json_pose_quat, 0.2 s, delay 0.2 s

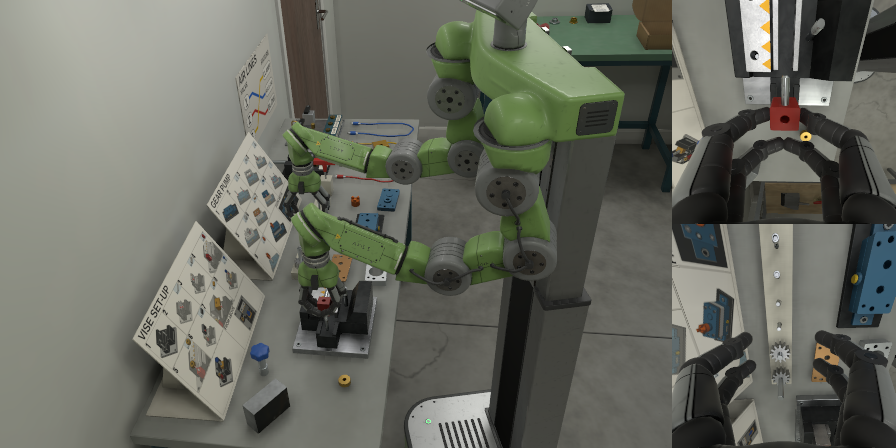R 463 -380 132, 0 1 -100, -97 25 1, 69, tips 19 -43 147, 18 43 147, -18 43 147, -18 -43 146. L 452 54 154, 0 0 -100, -97 26 0, 24, tips 18 20 146, 18 -20 146, -18 -6 142, -18 6 141. Base. Camera 448 1146 1196, -3 -81 -59, -99 9 -7
{"right": {"position": [0.463, -0.380, 0.132], "rotation": [0.000, 0.613, -0.790, -0.003], "gripper": 0.069, "thumb": [0.019, -0.043, 0.147], "index": [0.018, 0.043, 0.147], "middle": [-0.018, 0.043, 0.147], "ring": [-0.018, -0.043, 0.146]}, "left": {"position": [0.452, 0.054, 0.154], "rotation": [0.003, 0.610, -0.793, 0.001], "gripper": 0.024, "thumb": [0.018, 0.020, 0.146], "index": [0.018, -0.020, 0.146], "middle": [-0.018, -0.006, 0.142], "ring": [-0.018, 0.006, 0.141]}, "base": [0.000, 0.000, 0.000]}

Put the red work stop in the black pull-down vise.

{"right": {"gripper": 0.070, "ring": [-0.018, -0.043, 0.147]}, "left": {"position": [0.452, 0.054, 0.147], "rotation": [0.010, 0.615, -0.788, -0.001], "gripper": 0.009, "thumb": [0.018, 0.006, 0.140], "index": [0.018, 0.001, 0.138], "middle": [-0.018, -0.001, 0.139], "ring": [-0.018, 0.000, 0.138]}}
